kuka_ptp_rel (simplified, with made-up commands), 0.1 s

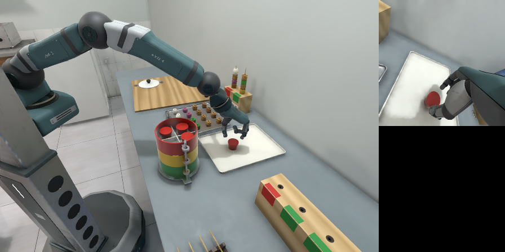R joints 77 61 61 24 2, 237 -717 915, 1 6 -100, 19 -98 -5, 30, tips 15 16 124, 15 78 125, 6 43 74. Torso joints 665. Base. Camera -366 -765 1382, 76 29 -58, 34 -94 -2

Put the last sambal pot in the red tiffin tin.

; hold
